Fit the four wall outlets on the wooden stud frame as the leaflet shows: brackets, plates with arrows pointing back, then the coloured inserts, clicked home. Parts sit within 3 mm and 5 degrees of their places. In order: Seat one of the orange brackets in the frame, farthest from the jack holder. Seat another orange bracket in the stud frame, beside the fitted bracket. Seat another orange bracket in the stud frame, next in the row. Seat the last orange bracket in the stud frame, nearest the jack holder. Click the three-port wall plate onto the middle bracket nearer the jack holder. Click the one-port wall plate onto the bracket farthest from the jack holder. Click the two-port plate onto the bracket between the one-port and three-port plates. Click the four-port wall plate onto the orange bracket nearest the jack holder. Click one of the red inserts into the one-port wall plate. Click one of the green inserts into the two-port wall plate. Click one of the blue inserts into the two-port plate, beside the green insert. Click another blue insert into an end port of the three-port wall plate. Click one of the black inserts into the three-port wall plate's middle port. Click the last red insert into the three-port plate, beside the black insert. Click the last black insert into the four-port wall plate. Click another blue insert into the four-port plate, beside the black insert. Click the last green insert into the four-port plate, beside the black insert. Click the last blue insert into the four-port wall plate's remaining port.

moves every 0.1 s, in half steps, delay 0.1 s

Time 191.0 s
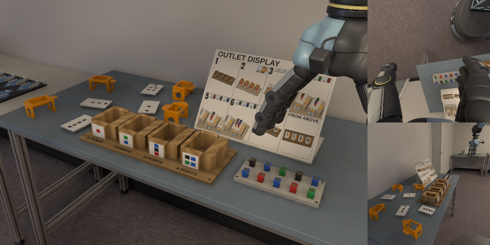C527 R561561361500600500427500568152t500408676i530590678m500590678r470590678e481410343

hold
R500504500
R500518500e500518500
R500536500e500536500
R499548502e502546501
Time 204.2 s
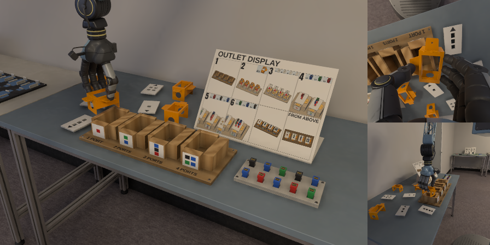C527 R442605516501600499428501569063t500455676i530541678m500541678r470541678e493437486

R523502489500474500500e466468530
R508500497500488500500e477484520
R501500498498498499500
hold
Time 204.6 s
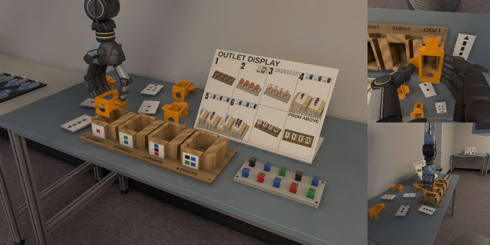C527 R448606514501600500413501550063t500455676i530541678m500541678r470541678e487431490

hold
hold
R497502501499500497500
R497506501498500495500e482504524
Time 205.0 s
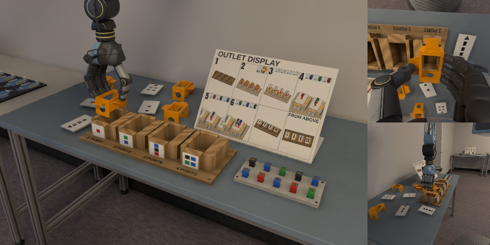C527 R448606514502600499414502550063t500455676i530541678m500541678r470541678e487430491

R495514502499500493500e477510534
R494522504499498493500e479518534
R497534501e477526538
R500542500499500497500e477530540
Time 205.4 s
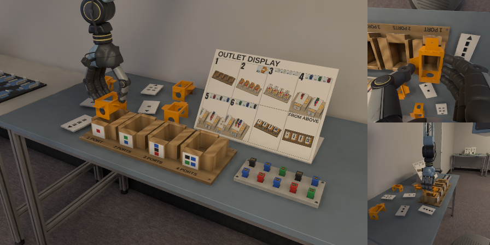C527 R448609514506600498414506550063t500455676i530541678m500541678r470541678e483433497

R499542502e477532538
R500538500e480528533
R501528498e483520525
R500516500e484510519
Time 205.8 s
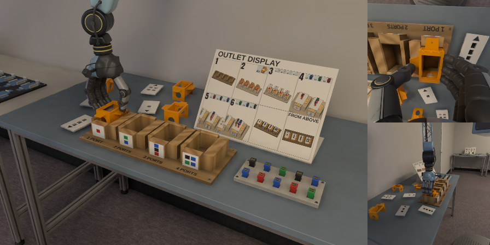C527 R448618514507600497414507550063t500455676i530541678m500541678r470541678e478439505

hold
hold
hold
hold
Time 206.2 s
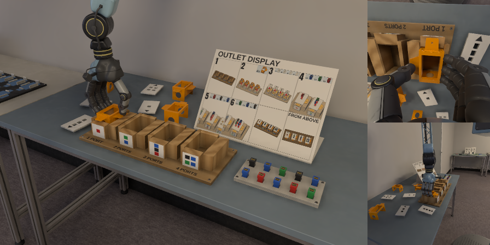C527 R448620514507600498414507550063t500455676i530541678m500541678r470541678e476441507

Rt500512498i500495499m500495499r500495499
Rt500504500i500498500m500498500r500498500
Rt500499500i500501500m500501500r500501500
hold
Rt500499500i500501500m500501500r500501500
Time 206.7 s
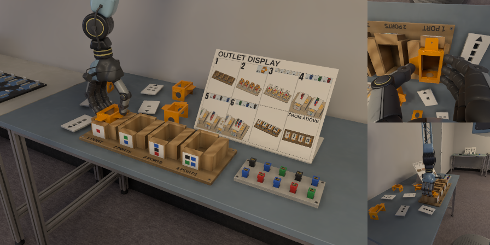C527 R448620514507600498414507550065t500454676i530542678m500542678r470542678e476441507

Rt500498500i500503500m500503500r500503500
Rt500495500i500506500m500506500r500506500
Rr500506500
Ri500504500m500504500
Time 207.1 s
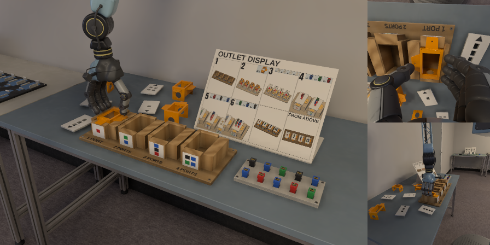C527 R448620514507600498414507550071t500451676i530546678m500546678r470546678e476441507

hold
hold
hold
R500494500e491490505
R498486504500498500500e475478515
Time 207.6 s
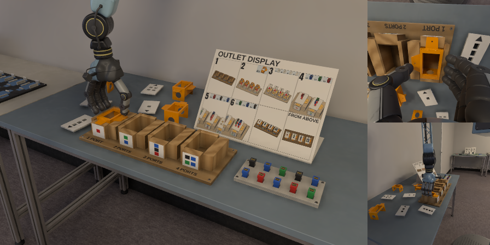C527 R448620514507600498414507550076t500449676i530548678m500548678r470548678e476441507

R493480519500490500500e445466536
R490476535500480500500e420458551
R485484550499472502500e399464563
R482490560499470502500
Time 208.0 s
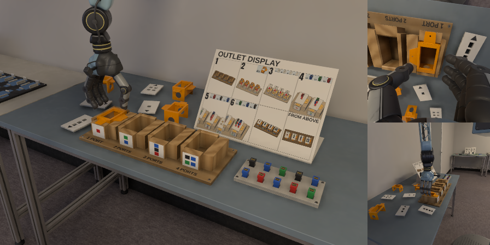C527 R446616519507600499409507541076t500449676i530548678m500548678r470548678e466434513

R481496562500468500500
R480496566500464500500
R478498574500460500500
R476500584499456502500
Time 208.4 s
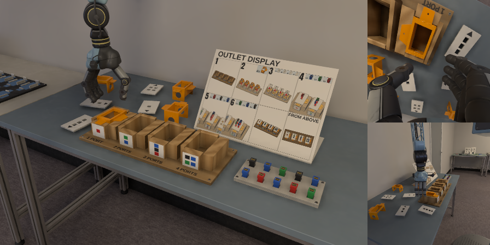C527 R442615533506600500401506516076t500449676i530548678m500548678r470548678e445431525

R472502591499452502500
R471502599500446500500
R469502607500442500500e414518528
R465502616499438502500e432524521
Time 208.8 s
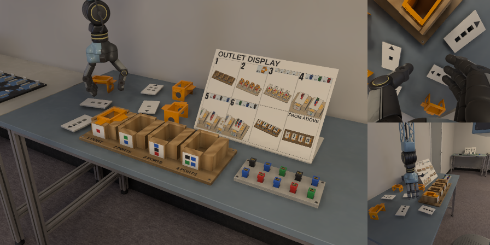C527 R435615554504600502403504478076t500449676i530548678m500548678r470548678e420432535

R463502629499432502500e438528519
R460502630499432502500e445534518
R462502626500434500500e459540516
R463502624500432500500e471546515
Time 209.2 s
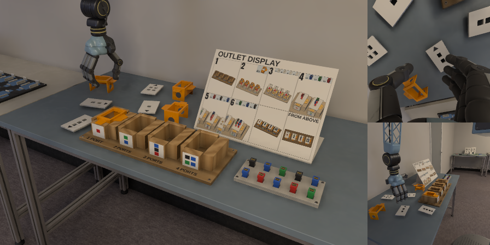C527 R427616580502600501425502434076t500449676i530548678m500548678r470548678e407438539

R464502622501434503500
R463502615501440503500
R470502596500448500500
R481500568500464500500e539538501
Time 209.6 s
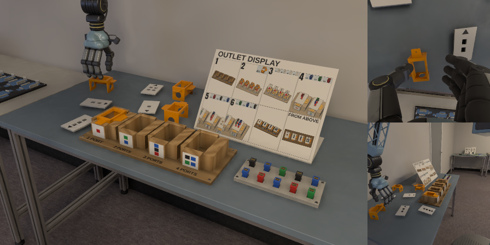C527 R419616606500600500464500407076t500449676i530548678m500548678r470548678e404450542

R491500542502480501500e539522497
R496500518504490502500
hold
hold
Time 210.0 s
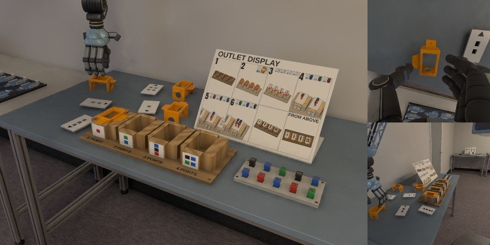C527 R417616614500600501478501402076t500449676i530548678m500548678r470548678e410456542

hold
hold
hold
R498510504500504500500
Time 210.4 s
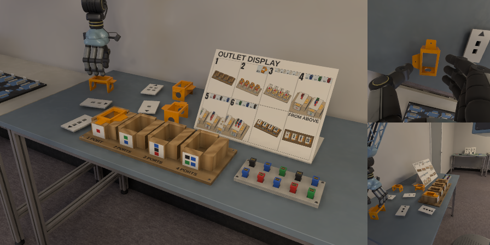C527 R417616613500600501478501402076t500449676i530548678m500548678r470548678e410455542

R496522505500506500500e503526504
R494534504500506500500e512536503
R496540503500504500500e514542502
R497532501e515534501
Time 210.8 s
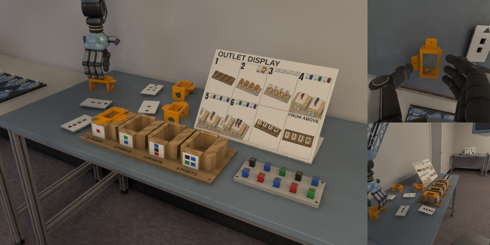C527 R416621615500600501474501403076t500449676i530548678m500548678r470548678e411460543

R498522499e512520499
R499508502e507508499
hold
hold
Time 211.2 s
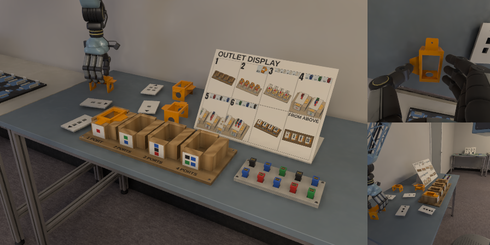C527 R416626615500600501474501403076t500449676i530548678m500548678r470548678e413465543

hold
hold
Rt500503500i500497500m500497500r500497500
R500502500t500505500i500495500m500495500r500495500
Ri500495500m500495500r500495500e507504499
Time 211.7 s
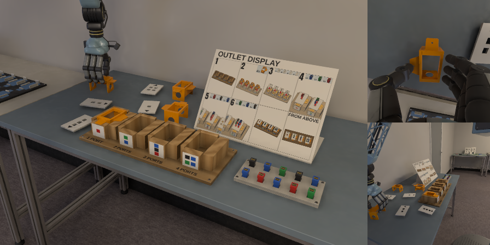C527 R416625615500600501474501403074t500450676i530547678m500547678r470547678e413465543

Rt500505500i500495500m500495500r500495500
Rt500505500i500495500m500495500r500495500
Rt500505500i500495500m500495500r500495500
Rt500501500i500499500m500499500r500499500
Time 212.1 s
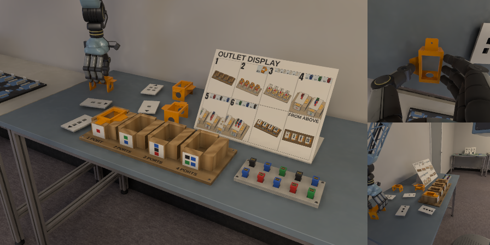C527 R416626615500600501474501403064t500454676i530542678m500542678r470542678e414466542

Rt500506499i500498500m500498500r500498500
Rt500512498i500496499m500496499r500496499
Rt500516497i500493499m500493499r500493499
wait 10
R501496498
R502492496500502500500e510492498
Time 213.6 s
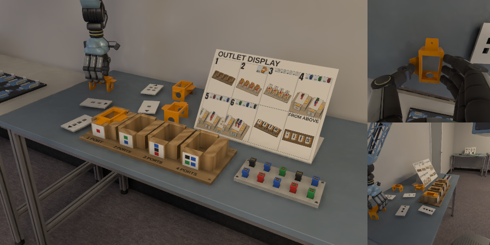C527 R416626615500600501474501403063t500455676i530541678m500541678r470541678e414466542

R506484487500506500500e520478494
R515476469500514500500e531460490
R527470444500526500500
R541468420500536500500
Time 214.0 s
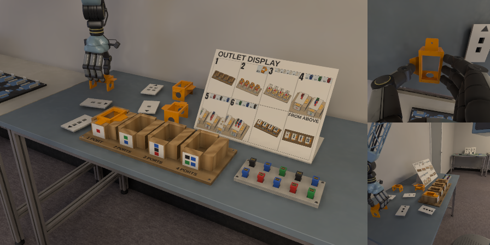C527 R418622610500600501466501406063t500455676i530541678m500541678r470541678e418461541

R550468400500544500500
R554470391499550502500
R556470387497550501500
R556472387497550501500
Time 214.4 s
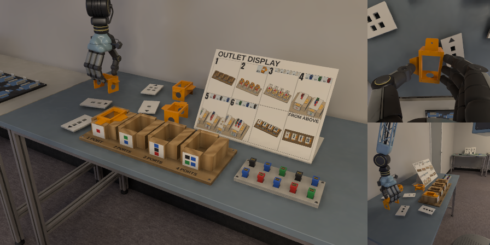C527 R429615588500600502437502423063t500455676i530541678m500541678r470541678e423444537

R555472389498550499500e523442475
R556472387498550499500e524446474
R556472387498552499500e534450470
R556472387497552501500e545454466
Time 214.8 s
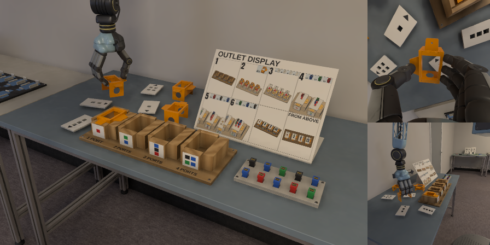C527 R441609564501600501412502452063t500455676i530541678m500541678r470541678e429431532

R556476387497550501500
R556482387498550499500
R556488387500550500500
R557492385499552502500
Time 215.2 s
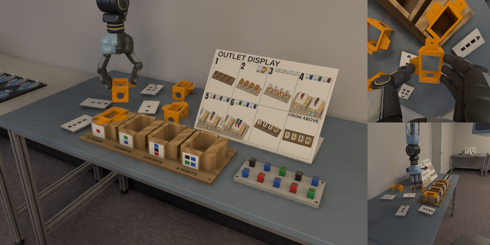C527 R453605540502600501401502489063t500455676i530541678m500541678r470541678e440422524

R558498384497552501500
R557500385498550499500
R552504392498548499500
R548504399498546499500
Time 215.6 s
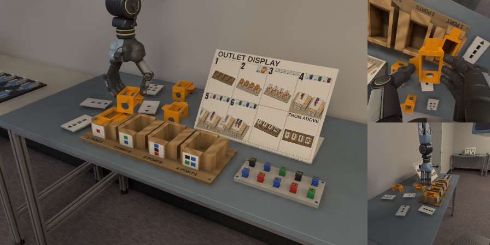C527 R465604515502600500404502527063t500455676i530541678m500541678r470541678e458420513

R540506417499536502500
R527506444500524500500
R515504469498514499500
hold
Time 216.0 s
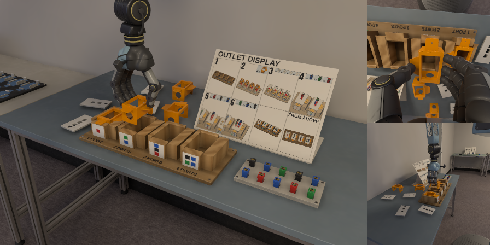C527 R473606499501600499413502549063t500455676i530541678m500541678r470541678e472421501

hold
hold
hold
R500502500501500498500
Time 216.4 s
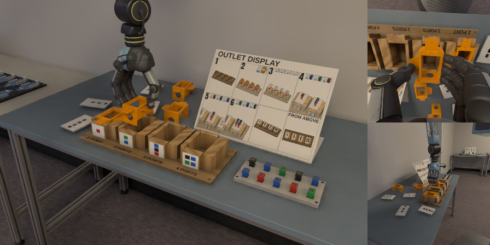C527 R473606499502600499414502550063t500455676i530541678m500541678r470541678e473421501

R500508500500500496500e503508504
R500516500500498496500e499518511
R501524498500498496500
R498534499
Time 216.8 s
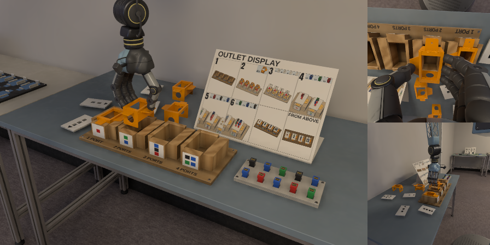C527 R473608499504600499413504550063t500455676i530541678m500541678r470541678e473423502

R497540501
R500544500
R502540501
R498530499
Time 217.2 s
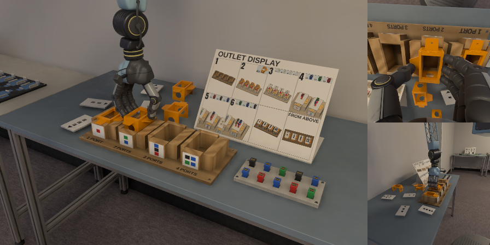C527 R473617499505600498413505550063t500455676i530541678m500541678r470541678e474431505

R498516499
R500506500
hold
hold
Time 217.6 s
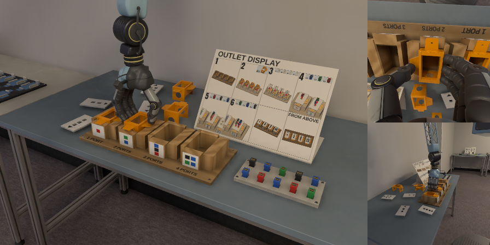C527 R473620499505600499413505550063t500455676i530541678m500541678r470541678e475436506

hold
Rt500508499i500496500m500496500r500496500
Rt500501500i500499500m500499500r500499500
Rt500499500i500501500m500501500r500501500
Rt500499500
Rt500499500i500502500m500502500r500502500
Rt500497500i500504500m500504500r500504500
Rt500495500i500506500m500506500r500506500
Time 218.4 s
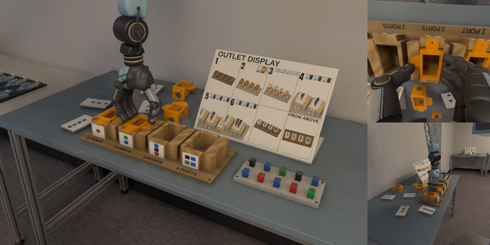C527 R473620499505600499413505550065t500454676i530542678m500542678r470542678e475436506

Rt500496500
hold
hold
Ri500501500m500501500r500501500
hold
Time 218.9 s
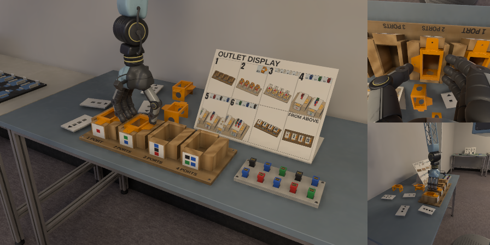C527 R473620499505600499413505550075t500450676i530548678m500548678r470548678e475436506

hold
R500494500
R501486503
R507478517
R515476538
R525482568
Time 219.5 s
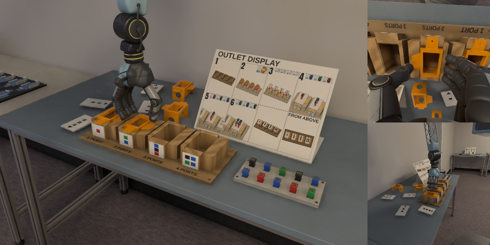C527 R474618500505600499413505550075t500449676i530548678m500548678r470548678e474433506

R536490592499498502500
R543496609
R546500617499498502500
R547502620502496501500
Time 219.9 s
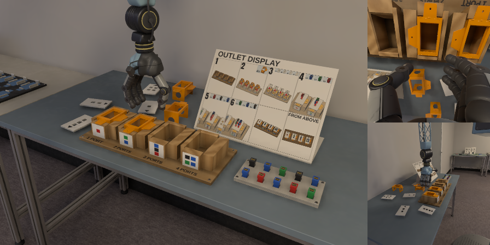C527 R481615519504600499413504549075t500449676i530548678m500548678r470548678e466431512

R548502623502496501500e468530535
R547502620e467538537
R546502622502498501500e471544533
R547502620502498501500
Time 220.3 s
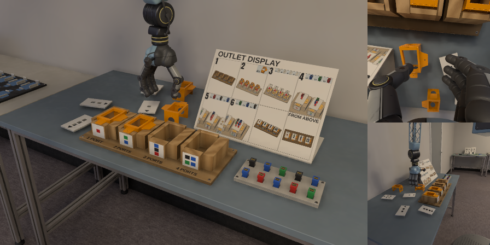C527 R491615545503600499412503547075t500449676i530548678m500548678r470548678e459438520

R549500621502498501500
R549500621502498501500
R545502619502496501500
R543502609
